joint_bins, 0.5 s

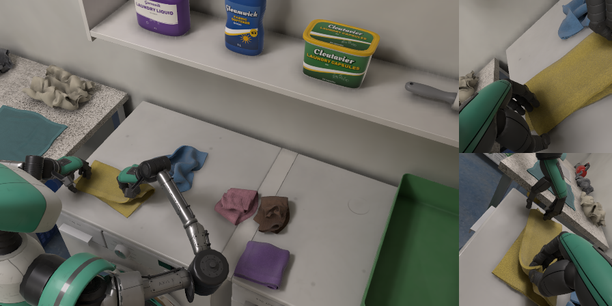R joints 83 45 -63 109 97 -69 -26, 477 -39 897, 1 5 -100, 10 99 5, 0, tips 14 44 122, 18 58 125, 3 57 125, -12 51 122, -27 54 110. L joints 93 67 -81 141 46 -79 74, 461 153 877, 10 0 -100, -99 4 -10, 46, tips 15 -16 125, 21 -77 125, 4 -77 125, -13 -78 122, -28 -80 109. Torso joints 162. Base. Camera -224 -719 2066, 62 30 -72, 44 -90 0

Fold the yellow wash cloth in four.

128 128 128 128 128 128 128 0 128 128 128 128 128 128 128 128 128 128 128 128 128 128 128 125 128 126 128 123 130 129 123 128 128 128 128 128 128 129 128 128 128 128 128 128 128 128 128 128 128 128
